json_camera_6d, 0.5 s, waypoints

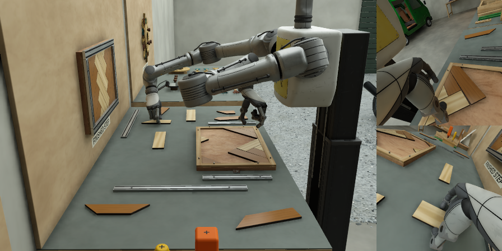R -144 -22 1837, 23 93 30, -6 32 -94, 33, tips 14 17 124, 16 85 126, 7 47 80, -11 43 71. L 251 -1 1435, -13 98 15, -70 -20 68, 32, tips 14 -17 124, 16 -85 125, 7 -47 80, -11 -43 71. Base. Camera 579, -2 -95 -32
{"right": {"position": [-0.144, -0.022, 1.837], "rotation": [0.972, -0.199, -0.127, -0.057, 0.322, -0.945], "gripper": 0.033, "thumb": [0.014, 0.017, 0.124], "index": [0.016, 0.085, 0.126], "middle": [0.007, 0.047, 0.080], "ring": [-0.011, 0.043, 0.071]}, "left": {"position": [0.251, -0.001, 1.435], "rotation": [-0.701, 0.015, -0.713, -0.701, -0.199, 0.684], "gripper": 0.032, "thumb": [0.014, -0.017, 0.124], "index": [0.016, -0.085, 0.125], "middle": [0.007, -0.047, 0.080], "ring": [-0.011, -0.043, 0.071]}, "base": [0.000, 0.000, 0.000]}

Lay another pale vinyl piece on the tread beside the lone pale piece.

{"right": {"position": [-0.144, -0.022, 1.838], "rotation": [0.972, -0.199, -0.127, -0.057, 0.322, -0.945], "gripper": 0.033, "thumb": [0.014, 0.017, 0.124], "index": [0.016, 0.084, 0.125], "middle": [0.007, 0.047, 0.079], "ring": [-0.011, 0.043, 0.071]}, "left": {"position": [0.203, -0.003, 1.455], "rotation": [-0.283, -0.027, -0.959, -0.924, -0.261, 0.280], "gripper": 0.033, "thumb": [0.014, -0.016, 0.124], "index": [0.016, -0.085, 0.125], "middle": [0.007, -0.047, 0.080], "ring": [-0.011, -0.043, 0.071]}, "base": [0.000, 0.000, 0.000]}
